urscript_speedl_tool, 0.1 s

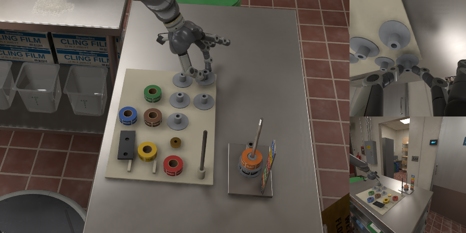R 103 1076 1047, 50 84 -22, 49 -6 87, 19, tips 0 -22 176, 30 122 159, 0 20 178, -30 121 160. Base. Camera 1137, 1 78 62, 100 -1 0

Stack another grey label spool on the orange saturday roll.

speedl(in_tool([-0.059, 0.007, -0.094, 0.00, 0.00, 0.00]), a=5)
rq_move(250)
set_thumb([0.000, 0.000, 0.000])
set_index([0.000, -0.021, 0.013])
set_middle([0.000, 0.000, 0.000])
set_ring([0.000, -0.030, 0.023])
set_base([0.000, 0.000, 0.00])
